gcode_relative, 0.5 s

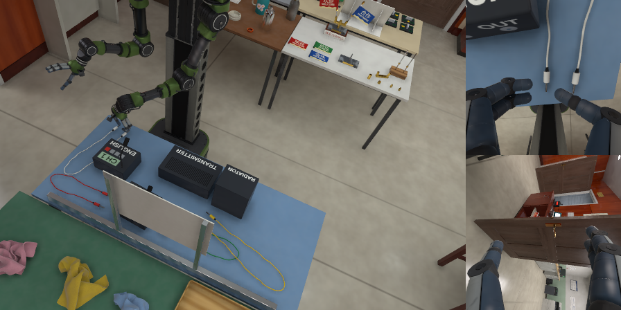R 529 -431 287, 88 -41 -26, 24 -11 97, 126, tips 0 -75 146, 12 74 147, -12 74 147. L 498 -77 83, 3 6 -100, -26 -96 -7, 31, tips 0 24 129, 12 -23 130, -12 -24 131. Base. Camera 1566 795 1631, -61 -12 -78, -39 91 16

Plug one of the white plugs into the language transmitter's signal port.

T2 G91 G1 X-4.7 Y-0.6 Z-27.1 A-0.7 B2.2 C1.6 S30.9
